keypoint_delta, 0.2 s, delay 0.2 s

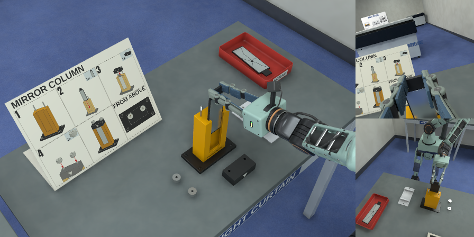R 113 835 825, -64 23 73, 75 0 66, 29. Base. Camera 1128, 0 75 66, 100 0 0

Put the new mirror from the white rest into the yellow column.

R499560500522500518479501481 B500500500
